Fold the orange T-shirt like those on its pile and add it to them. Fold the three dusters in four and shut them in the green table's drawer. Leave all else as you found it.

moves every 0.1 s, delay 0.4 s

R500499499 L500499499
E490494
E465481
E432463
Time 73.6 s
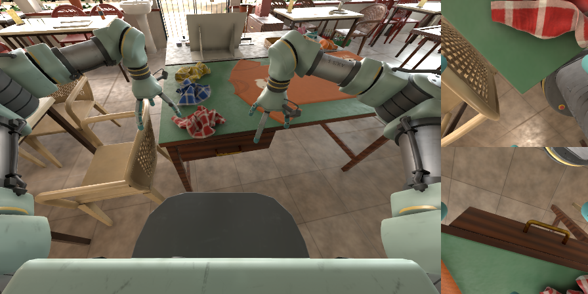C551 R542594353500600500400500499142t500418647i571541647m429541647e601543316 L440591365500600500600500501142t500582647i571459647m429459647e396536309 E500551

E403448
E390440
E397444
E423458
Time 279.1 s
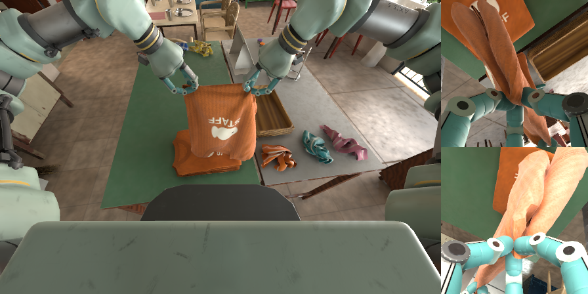C558 R525574352460590517491514401002t500491643i507504642m491504643e610534311 L477574352540590518487487598001t500513644i504496641m494497642e393537309 E500558

R500499499 L500499499
hold
hold
hold
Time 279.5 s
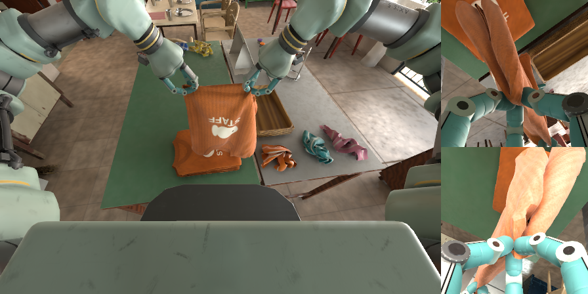C558 R525574352460590517491514401002t500491643i507504642m491504643e610534311 L477574352540590518487487598001t500513644i504496641m494497642e393537309 E500558

hold
hold
hold
hold
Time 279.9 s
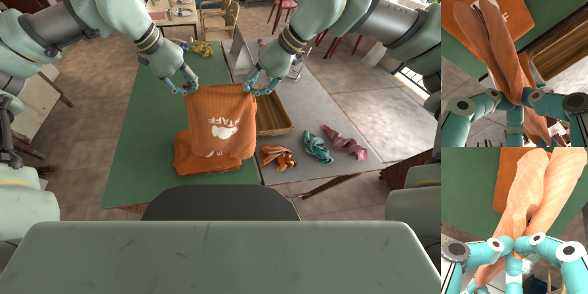C558 R525574352460590517491514401002t500491643i507504642m491504643e610534311 L478574352540590518487487598001t500513644i504496641m494497642e393537309 E500558

hold
hold
hold
hold
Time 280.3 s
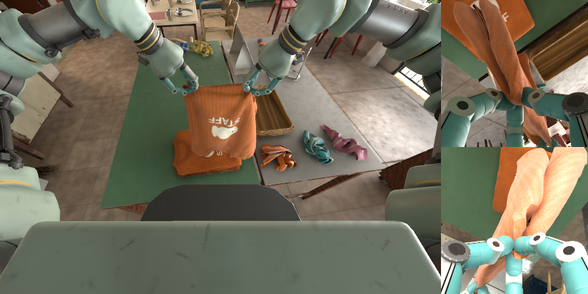C558 R525574352460590517491514401002t500491643i507504642m491504643e610534311 L478574352540590518487487598001t500513644i504496641m494497642e393537309 E500558

hold
hold
hold
hold
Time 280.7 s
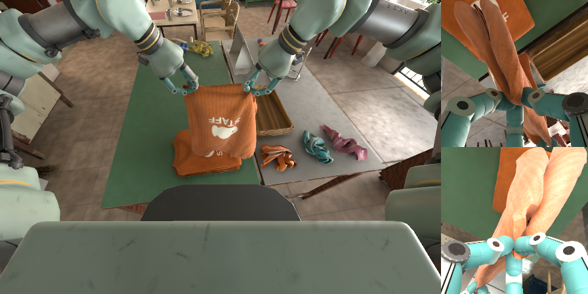C558 R525574352460590517491514401002t500491643i507504642m491504643e610534311 L478574352540590518487487598001t500513644i504496641m494497642e393537309 E500558

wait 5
R500498498
Re498503501 L500498498e502503501
Re497505501 Le503504501
R500498499e496507501 Le504507501
Re496508501 L500497499e504508501
Re495509500 Le505508501
Re495510500 Le505509501
R500497498e495511500 Le505510500
Re494511500 L500497498e506511500
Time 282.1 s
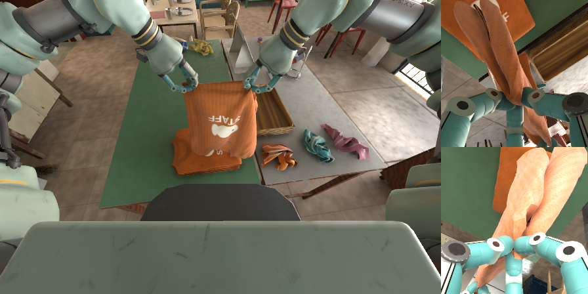C558 R525571352460590517491514401002t500491643i507504642m491504643e610532311 L478571352540590518487487598001t500513644i504496641m494497642e394535309 E500558

Re494512500 Le506511500
Re494512500 Le506512500
Re494511500 Le506511500
Re494510499 Le506510500
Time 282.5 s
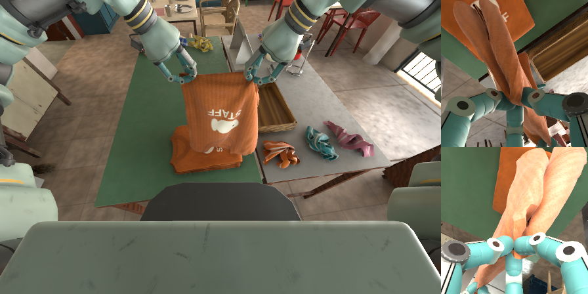C558 R525563352460590517491514401002t500491643i507504642m491504643e609527311 L478563352540590518487487598001t500513644i504496641m494497642e395530309 E500558

Re494510499 Le507510499
R501499498e493511499 L500499498e507511499
Re493511499 L500499498e507510499
Re494510499 Le506509499
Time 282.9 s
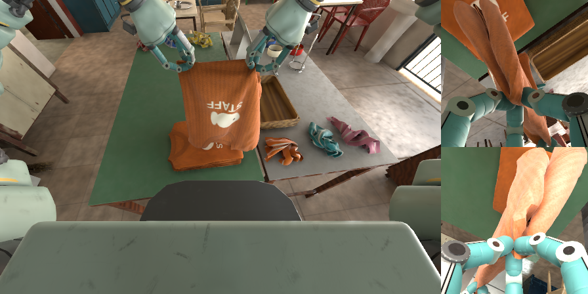C558 R524555352460590517491514401002t500491643i507504642m491504643e607522310 L478555352540590518487487598001t500513644i504496641m494497642e396525309 E500558

hold
Re496505501 Le504505500
R500499499
hold
